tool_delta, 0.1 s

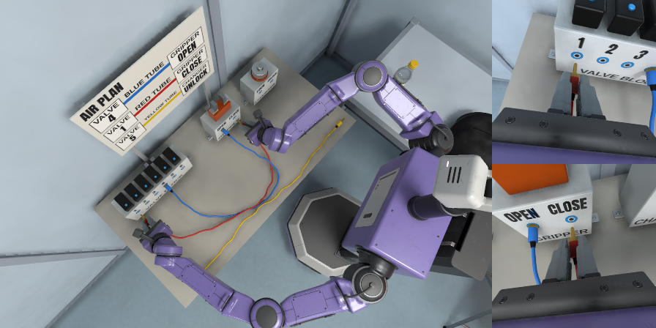R 0 1098 437, -55 65 52, 68 0 73, 14. L -348 1100 69, -55 65 52, 68 0 73, 14. Base. Camera 1188, 0 97 25, 100 0 0

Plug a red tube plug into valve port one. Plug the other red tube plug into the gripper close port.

R506501510500499500486 L506500509499499501486
